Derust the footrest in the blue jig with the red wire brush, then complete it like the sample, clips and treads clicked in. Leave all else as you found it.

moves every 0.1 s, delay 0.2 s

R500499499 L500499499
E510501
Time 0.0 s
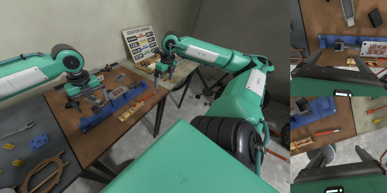C544 R527582365501600500576500566110e616549344 L442585323500600499576500565110e378539256 E460544

E534503
E562505
E580506
E575505
E551504
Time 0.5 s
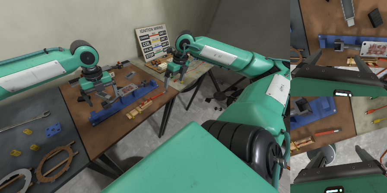C545 R547582360501600500584500554110e631549326 L457584332500600499585500553110e383539275 E468545

hold
hold
hold
hold
hold
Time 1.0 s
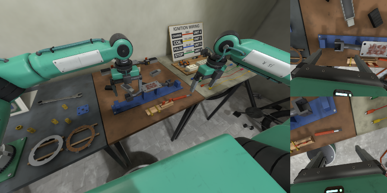C546 R574582347501600499594500534110e650549296 L480584339500600499595500533110e396538300 E481546

hold
R498500499500512500460 L495496503501503499500
R497502500500524500460 L489492510503508499500
R497504501500533500460 L480486520505515498500
R497504502500537500465 L473482528507520497500
R497504502500539500500 L469479534508524497500
R496504501500539500500 L468477535508526497500
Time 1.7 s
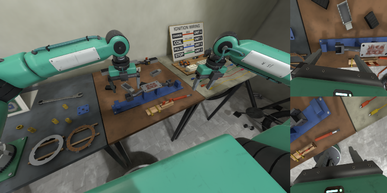C546 R574583347500600499600500505058e649549296 L477581344502600503598498521110e394538299 E481546

R497505501500539500500 L468476536508526497500e488498492
R497505502500540500500 L467476536509526497500e489499493
R497504502500540500500 L467476535509526497500e492500495
R496504502500539500500 L468477534509526497500e495501497
R496505502500539501500 L468477535509526497500e499501499
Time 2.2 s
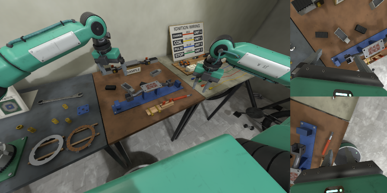C546 R573586349500600499579499439041e649548297 L460570363512598514597492476110e386538294 E481546

R497504502501539501500 L468477535509526497500e503500502
R497504501500540500500 L468477534509526497500e508498506
R497504501500540500500 L469476533509526497500e513496508
R497505502500539500500 L470478532508525497500e520493511
R497505502500539500500e497495504 L472479530508523497500
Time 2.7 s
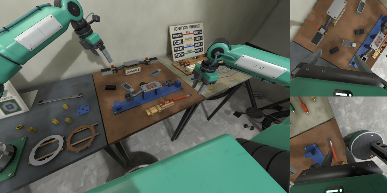C546 R571589350499600500520500402041e649548298 L443558382526595520575493434110e386538294 E481546

R497505502500539500500e497493504 L479484522506517498500
R496504501500540500500 L486489513505511499500
R497504501500540500500 L494494506503506500500
R497504501500539500500 L498497501501502500500
R497504502500539500500
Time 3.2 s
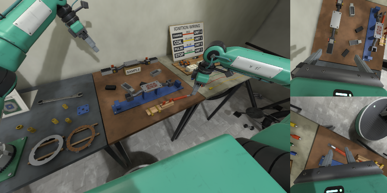C546 R570592352500600500451500413041e648546299 L431549395537591519547499412110e395533299 E481546

R496504502500539500500
R496504502500540500500
R497504501500540500500e497494504
R497505501500539500500e497497505
R497504502500539500500
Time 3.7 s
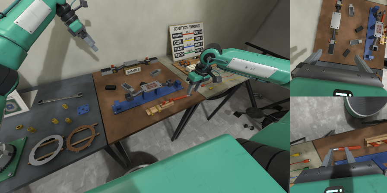C546 R568594353500600500406500466041e647545301 L430549396538591519545500411110e397533299 E481546

R497505502500539500500
R497504502500540500500
R497504502500540500500
R497504502500539500500
R497505501500539501500
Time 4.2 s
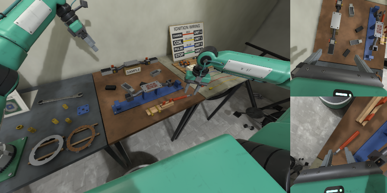C546 R567598355500600500407500536041e646545303 L430549396538591519545500411110e397533299 E481546

R497505501500539501500
R497504501500536500500e496494505
R497502501500529500500
R498500500500517500500
R499500499500507500500
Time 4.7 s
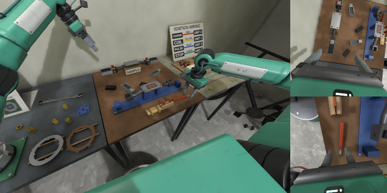C546 R565601356500600500451500587041e645544305 L430549396538591519545500411110e397533299 E481546

hold
hold
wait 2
R499498498 L499498497
hold
hold
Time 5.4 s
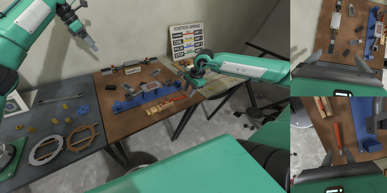C546 R565601356500600500466500594041e644544305 L430549396538591519545500411110e397533299 E481546

L499499498
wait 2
R499503500
R498508501
R497514502
R497517502
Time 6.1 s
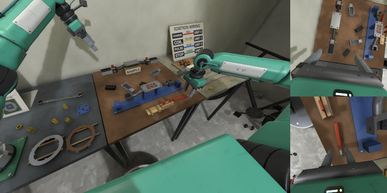C546 R565601356500600500466500594041e644544305 L430548396538591519545500411110e396533299 E481546

R499516500
R500512499500500500500e498506504
R500506498
hold
hold
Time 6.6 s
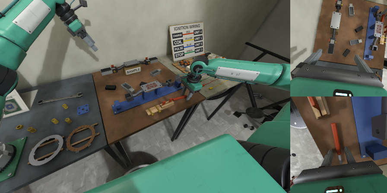C546 R564609357500600500466500594041e643545307 L430548396538591519545500411110e396533299 E481546

R499499499500500500460
hold
hold
hold
hold
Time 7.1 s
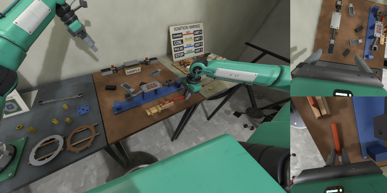C546 R564610357500600500466500594014e643546307 L430549396538591519545500411110e396533299 E481546

hold
R499492499
R497483499500501501500
R489470500499503505500
R480460500498504509500
R475454501497505511500
R473453501496505512500
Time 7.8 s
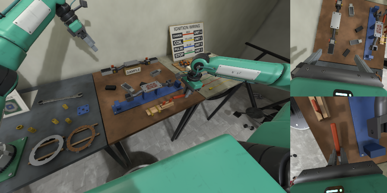C546 R562604357497600499467500595013e643545307 L430549396538591519545500411110e396533299 E481546

R470455501496506514500e493486507
R468459502497507515500
R466468502497507516500
R465478502498507517500
R464487503498507518500
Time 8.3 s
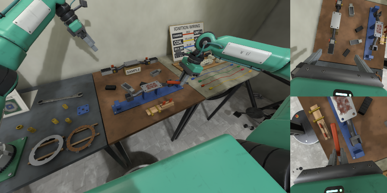C546 R549583358477597495476499597013e640539310 L430549396538591519545500411110e396533299 E481546

R464492503499508518500
R464495503499508518500
R464496502499507517500
R464496503499507517500
R465497503499508517500e496501506
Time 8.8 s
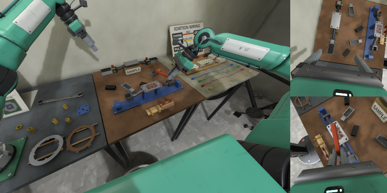C546 R529574360445584497491498600013e639539312 L430548396538591519545500411110e396533299 E481546

R471497502499507515500
R479497501500505511500
R488498500500502506500
hold
hold
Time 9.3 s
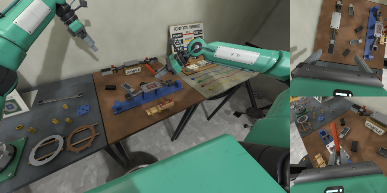C546 R513573362425566503504500600013e637540315 L430549396538591519545500411110e396533299 E481546

hold
hold
R499505499501500501500
R499510500
R499512500
R496511498
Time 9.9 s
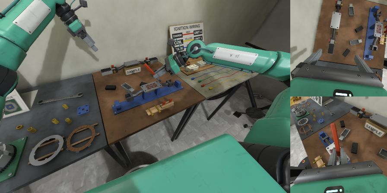C546 R512574362424565503504500600013e637541315 L430549396538591519545500411110e396533299 E481546

R479507488
R460501479
R447501473e467478530
R452501476e469477526
R488501493
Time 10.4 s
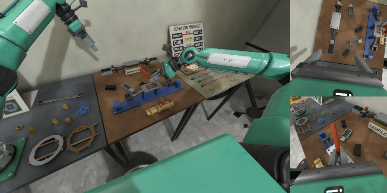C546 R507578360424564504504499600013e633540320 L430548396538591519545500411110e396533299 E481546

R527501512
R550501524
R547501523
R511501506
R471501486
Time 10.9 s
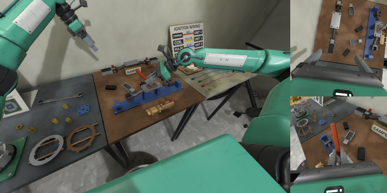C546 R504578359423564503504499600013e633539320 L430548396538591519545500411110e396533299 E481546

R449501475e469477528
R452501475
R488501492
R527501512
R550501525
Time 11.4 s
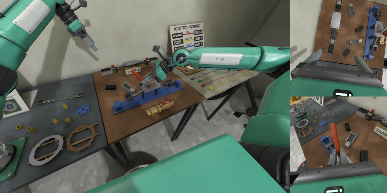C546 R496578355424565504504499600013e626534325 L430548396538591519545500411110e396533299 E481546

R547501523
R511501505
R472501486e483486516
R449501475
R452501476
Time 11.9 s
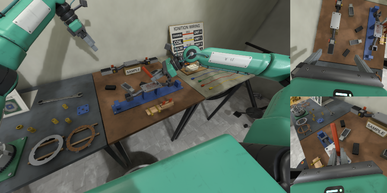C546 R508578361423564503504500600013e634541318 L430548396538591519545500411110e396533299 E481546

R488501493
R527501512
R550501524
R547501523
R511501506
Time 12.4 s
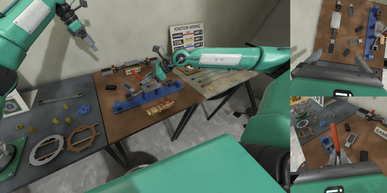C546 R498578357424564504504499600013e630537323 L430549396538591519545500411110e397533299 E481546

R472501486e483487516
R449501474
R452501476
R488501493
R527501512
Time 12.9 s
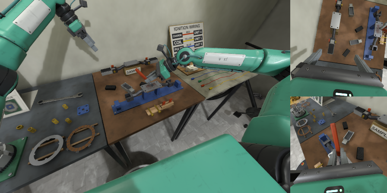C546 R498578357424565504504499600013e629536323 L430549396538591519545500411110e396533299 E481546

R550501524
R547501523
R510501505
R471501486e483486516
R449501475
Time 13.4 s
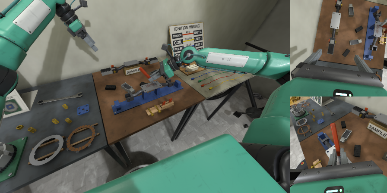C546 R508578362423564503504500600013e634541318 L430548396538591519545500411110e396533299 E481546

R453501476
R488501493
R527501512
R550501524
R547501523
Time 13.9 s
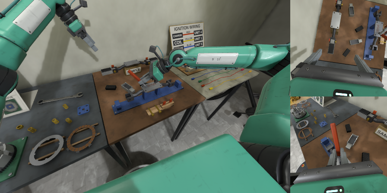C546 R494578355424565504504499600013e626534326 L430549396538591519545500411110e397533299 E481546

R511501505
R472501486e482486516
R449501475
R452501476
R488501492
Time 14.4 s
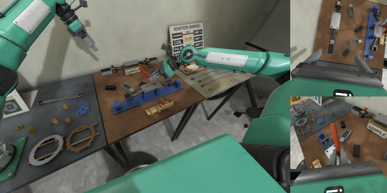C546 R506578362423564503504499600013e631539321 L430548396538591519545500411110e396533299 E481546

R527500512
R550501524
R547501523
R510501505
R471501486
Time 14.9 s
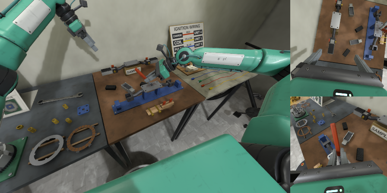C546 R503578361423564503504499600013e632539321 L430548396538591519545500411110e396533299 E481546

R448501475e468478528
R452501475e468477525
R488500492
R527500512
R550500524
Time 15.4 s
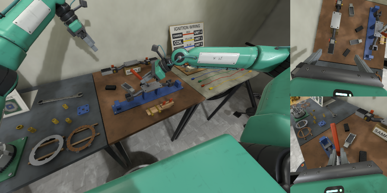C546 R493578356424565504504499600013e625534326 L430549396538591519545500411110e397533299 E481546

R547501523
R510501505
R471501486
R448501475e468478528
R452501476e468478525
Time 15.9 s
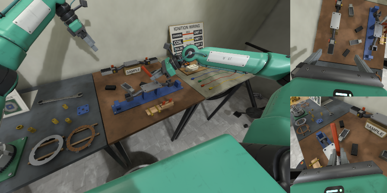C546 R507578364423564503504500600013e633541319 L430548396538591519545500411110e396533299 E481546

R488500492
R527500512
R549500524
R546501522
R510501505
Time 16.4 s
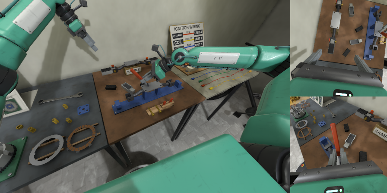C546 R495578357424565504504499600013e629536324 L430548396538591519545500411110e397533299 E481546

R471501486
R448501474e467478528
R448500473e465475527
R467500481
R487500491
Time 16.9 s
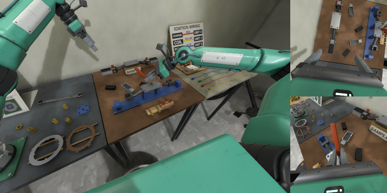C546 R498578359424565504504499600013e628537324 L430548396538591519545500411110e396533299 E481546

hold
hold
R519501509
R539501520
R552501526
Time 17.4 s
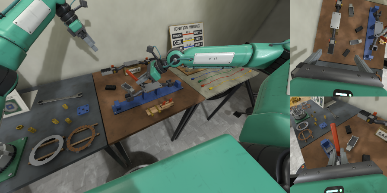C546 R490578355423564504504499600013e622533328 L430549396538591519545500411110e396533299 E481546

R549499524
R531494515
R511487506
R499485499
R498489498
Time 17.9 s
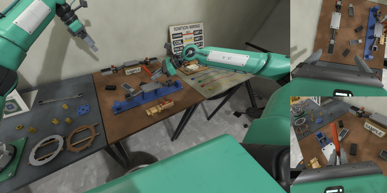C546 R510578366423564503504500600013e635542318 L430549396538591519545500411110e396533299 E481546

R500494499
R500497499
hold
hold
R507500497500499496500
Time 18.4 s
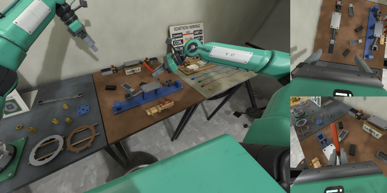C546 R511573366423564503504499600013e635541318 L430549396538591519545500411110e396533299 E481546

R517501495500497492500
R527501493501495487500
R533501492501493484500
R536502491501492482500e502492495
R537504491501492482500
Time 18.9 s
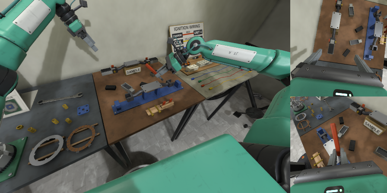C546 R515574365428570501501499600013e636540316 L430549396538591519545500411110e396533299 E481546

R537507492501492482500
R538512492501492481500
R537520492502493482500
R537528492503493482500
R537536492503492482500
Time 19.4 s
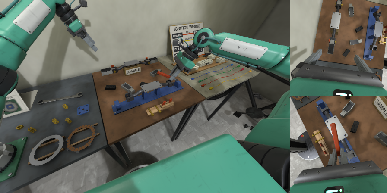C546 R536577361456590495485499599013e639539312 L430548396538591519545500411110e396533299 E481546

R536540493504492483500
R535542493504493484500e507507492
R533541493504494485500
R525533494503495487500
R517525496502496491500
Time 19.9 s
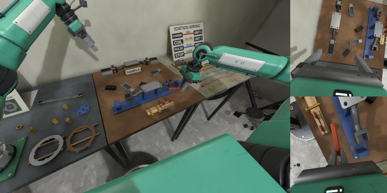C546 R556596358486599497472499596013e642543308 L430549396538591519545500411110e396533299 E481546

R508517498
R503513498
R500507499
hold
hold
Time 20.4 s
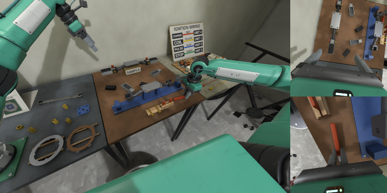C546 R564610357499600500467500594013e644546306 L430549396538591519545500411110e396533299 E481546

hold
R499499499500500499511
hold
hold
hold
R499495499
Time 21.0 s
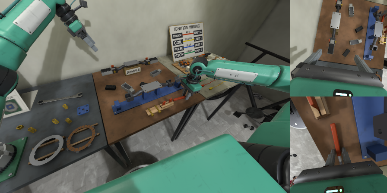C546 R564610357500600499467501594024e643546307 L430549396538591519545500411110e396533299 E481546

R499488500
R498476502501499500540
R496462505
R492455512500498500500
R487457520500497500500e483476519
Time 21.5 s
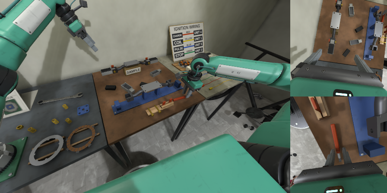C546 R563604358500600500466500594037e643546307 L430549396538591519545500411110e396533299 E481546

R481467530500495500500
R476480538500493500500
R472492543500492500500
R471498545500493500500
R472500545501493500500e459487534
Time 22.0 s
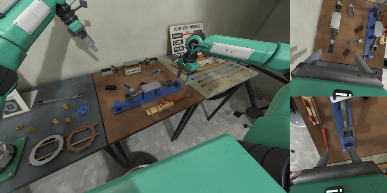C546 R556588370499600500459500591064e634535317 L430549396538591519545500411110e396533299 E481546

R472503545501492500500e458490532
R472506545501492500500
R473510544501493500500
R473515543501493499500
R474517543501493499500
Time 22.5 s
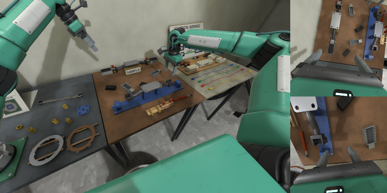C546 R539589396500600499446501584064e614529334 L430549395538591519545500411110e396533299 E481546

R474518542501493500500
R475517541501493500500
R479515534502494500500
R485510524502496500500
R493505513501498500500
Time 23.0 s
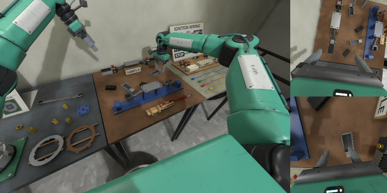C546 R525598418500600499436501577064e590534346 L430549395538591519545500411110e396533298 E481546

R497501504
hold
R500499499
hold
R498501498
R495504497
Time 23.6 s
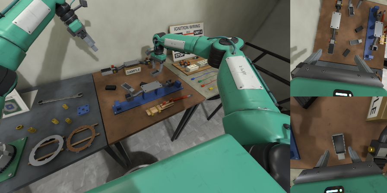C546 R522601423500600500434500575064e582537349 L430549395538591519545500411110e396533298 E481546

R493509497
R494514498501501500500
R497516498
R499513498
R500508499
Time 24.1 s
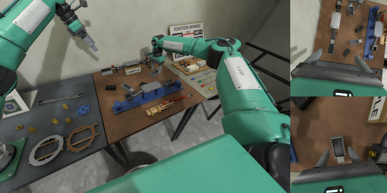C546 R520605423500600500434500575064e581539350 L430549395538591519545500411110e396533299 E481546

hold
hold
hold
R499499498500500500460
R500499498500500500460e494500502
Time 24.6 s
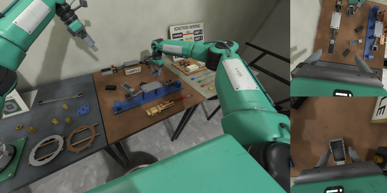C546 R520609423500600500434500576064e581541350 L430549395538591519545500411110e396533298 E481546

R500499498500500500460e494500502
R500498499500500500461e495501501
Re495501501
hold
hold
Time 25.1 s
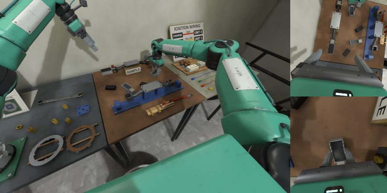C546 R520609422500600500434500576039e580540350 L430548395538591519545500411110e396533298 E481546

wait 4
R498492496
R495485492
R488479480500501500500
R480478468500502500500
R474477460500503500500
